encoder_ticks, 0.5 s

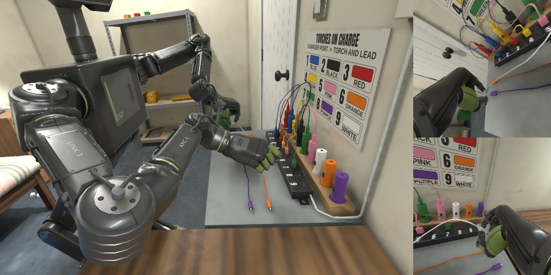R joints 66 39 -86 122 8 -88 122, 520 -98 912, 49 30 -82, 81 -51 29, 1, tips 17 35 106, 19 57 107, 6 45 64, -10 42 58, -22 41 52. L joints 107 38 -125 131 49 -100 118, 419 241 900, 4 33 -94, -88 -43 -19, 5, tips 12 -33 124, 15 -60 126, 7 -45 64, -10 -43 57, -22 -41 52. Torso joints 382. Base. Camera 446 -584 1241, -16 88 -44, 99 12 -11
2804,2493,1074,3442,2134,1052,3436,1,17,35,106,19,57,107,6,45,64,-10,42,58,-22,41,52,3265,2485,625,3539,2610,907,3386,5,12,-33,124,15,-60,126,7,-45,64,-10,-43,57,-22,-41,52,382,0,0,2048

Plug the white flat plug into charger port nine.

2743,2413,1135,3318,1995,1082,3612,0,17,38,104,19,52,105,6,45,63,-11,43,57,-21,41,51,3258,2513,674,3500,2623,949,3477,0,14,-41,122,17,-51,124,7,-45,64,-11,-43,57,-22,-41,51,383,0,0,2048
